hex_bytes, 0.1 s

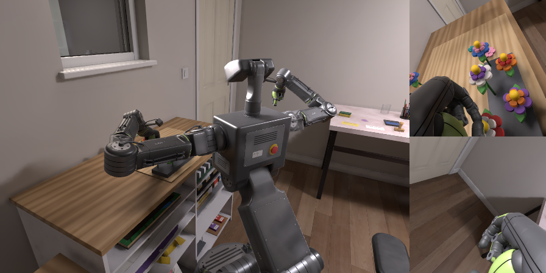R 430 401 1427, 0 100 0, 17 0 99, 19, tips 17 23 106, 17 71 108, 6 43 74, -10 40 66, -21 39 60. L -223 510 1015, 14 99 -1, -21 2 -98, 0, tips 18 -40 106, 20 -51 108, 7 -43 72, -10 -40 64, -21 -39 58. Base. Camera 637, 0 40 92, 100 -1 0

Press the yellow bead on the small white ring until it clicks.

800800800800800800CDD800800800800800800800800800800800800800800800800803826800800800FFF8008008008008008008017FF7E98017FA7F07FF7F97F3800800800
